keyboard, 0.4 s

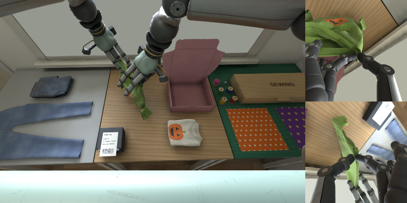R -50 421 361, -34 94 -1, -73 -27 -63, 0, tips 0 -12 143, 23 78 145, 0 5 142, -23 78 145. L -167 424 511, 18 96 19, -61 -4 79, 0, tips 0 12 143, 23 -77 145, 0 -5 143, -23 -78 145. Base. Head 0 57. Camera 748, 0 84 54, 100 0 0

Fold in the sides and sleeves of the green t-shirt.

R> a1 r34 s2 k1 e4 j3 L> d8 r34 w5 i3 e4 l1
